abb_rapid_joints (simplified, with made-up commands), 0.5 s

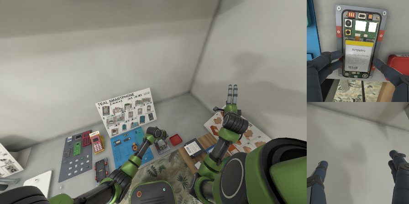R joints 41 0 138 1 -75 -19, 500 -539 1274, 87 -46 20, -3 34 94, 126, tips 0 -75 146, 12 74 147, -12 74 147. L joints -37 12 74 28 -55 135, 465 -125 804, 0 -1 -100, 29 -96 1, 63, tips 0 40 141, 12 -40 142, -12 -40 142. Torso joints 701. Base. Camera 112 -13 1707, 67 -9 -73, -13 -99 0
T_ROB_R: MoveAbsJ [40.6,-0.3,138.4,0.7,-75.0,-18.9], v10, fine, tool0;
T_ROB_R: g_MoveTo 126.1;
T_ROB_R: Set_thumb [0.0,-74.9,145.6];
T_ROB_R: Set_index [11.5,73.7,146.7];
T_ROB_R: Set_middle [-11.5,73.7,146.7];
T_ROB_L: MoveAbsJ [-37.2,12.3,74.4,27.6,-55.4,134.6], v10, fine, tool0;
T_ROB_L: g_MoveTo 62.9;
T_ROB_L: Set_thumb [0.0,40.2,140.9];
T_ROB_L: Set_index [11.5,-39.7,141.8];
T_ROB_L: Set_middle [-11.5,-39.8,141.8];
Set_torso [701.1];
Set_base [0.0,0.0,0.0];

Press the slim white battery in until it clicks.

T_ROB_R: Set_thumb [0.0,-74.8,145.6];
T_ROB_R: Set_index [11.5,73.6,146.8];
T_ROB_R: Set_middle [-11.5,73.6,146.7];
T_ROB_L: MoveAbsJ [-36.6,10.7,77.4,25.0,-58.8,136.0], v30, fine, tool0;
T_ROB_L: g_MoveTo 65.6;
T_ROB_L: Set_thumb [0.0,41.6,141.5];
T_ROB_L: Set_index [11.5,-39.7,142.1];
T_ROB_L: Set_middle [-11.5,-40.1,142.2];
Set_base [0.0,0.1,0.0];
